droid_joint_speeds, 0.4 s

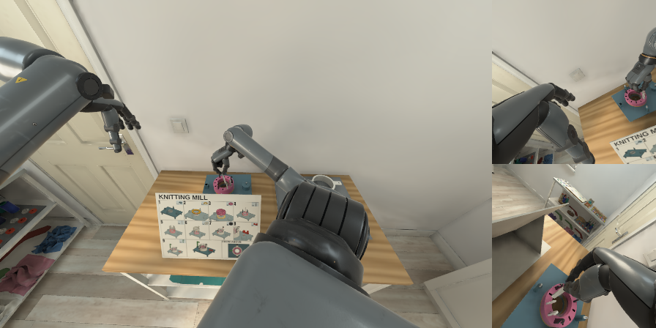R joints -2 45 18 99 68 -80 -39, 489 -487 1034, -2 -2 -100, 84 55 -3, 0, tips 24 40 123, 24 57 124, 6 44 75, -13 41 67. L joints 94 8 -53 64 68 -74 23, 605 -233 1330, 0 1 -100, -65 76 0, 96, tips 17 13 122, 29 -106 123, 6 -107 125, -18 -107 121. Torso joints 826. Base. Head -58 42. Camera 96 -71 1587, 39 -63 -67, -85 -53 0

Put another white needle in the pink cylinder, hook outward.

[0.08, -0.07, -0.17, -0.25, -0.07, 0.16, -0.15, 1.00, 0.000, 0.000, 0.000, 0.000, 0.000, 0.000, 0.000, 0.000, 0.000, 0.000, 0.000, 0.000, 0.00, 0.00, 0.00, -0.02, 0.00, 0.01, -0.01, 0.00, 0.000, 0.000, 0.000, 0.000, 0.000, 0.000, 0.000, 0.000, 0.000, 0.000, 0.000, 0.000, 0.000, 0.000, 0.000, 0.000, 0.00, 0.00]
